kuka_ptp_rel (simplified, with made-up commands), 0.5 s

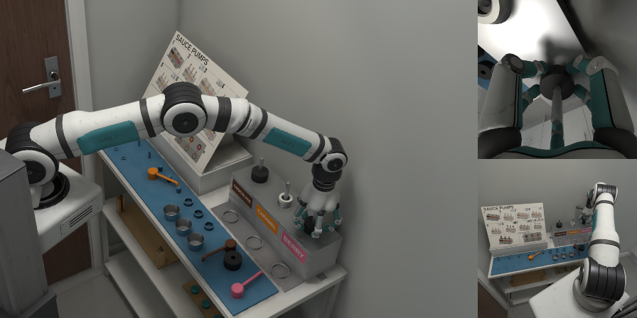R joints 45 65 52 0 63 65, 562 -510 152, 0 0 -100, -35 -94 0, 54, tips 0 -36 146, 33 -11 146, 20 28 146, -20 28 147, -33 -10 146. Torso joints 735. Base. Camera -564 -906 1330, 66 39 -64, 57 -82 9

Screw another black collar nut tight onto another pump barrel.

PTP_REL {A1 0.01, A2 -0.20, A3 0.28, A4 0.12, A5 -0.21, A6 -52.46}
GRIP(57.9)
SET_thumb({thumb_x 0.0, thumb_y -0.5, thumb_z 1.1})
SET_index({index_x 1.2, index_y 0.5, index_z 0.0})
SET_middle({middle_x 0.9, middle_y 0.8, middle_z 0.1})
SET_ring({ring_x -1.4, ring_y 1.5, ring_z 0.0})
SET_little({little_x -1.4, little_y -0.8, little_z 0.0})
